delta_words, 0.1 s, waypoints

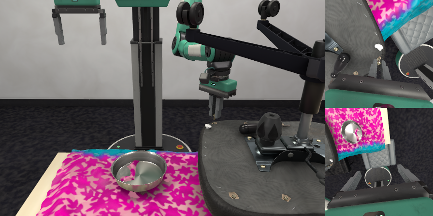R -227 118 740, 0 100 0, -100 0 1, 110. L 175 357 762, 1 100 0, -68 1 73, 11. Camera 465, 0 41 91, 100 0 0

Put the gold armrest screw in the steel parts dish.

R right 0 tipaway 0 L left 63 up 10 away 3 tipnear 6 cw 5 close 4
